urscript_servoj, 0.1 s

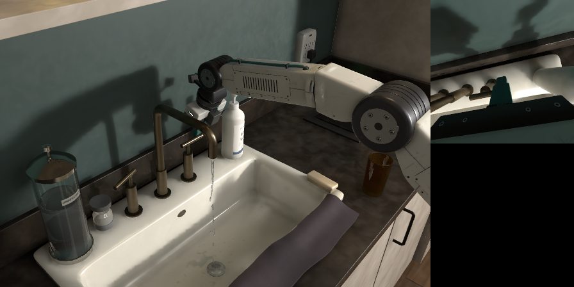R joints -45 50 51 -1 57 1, 847 590 1013, 27 26 -93, 70 -71 1, 0. Camera -176 582 1634, 84 -4 -54, -4 -100 1
servoj([-0.7940, 0.8797, 0.8858, -0.0109, 0.9914, 0.0148])
rq_move(255)

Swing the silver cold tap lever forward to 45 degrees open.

servoj([-0.7958, 0.8390, 0.9600, -0.0121, 0.9585, 0.0175])
rq_move(254)
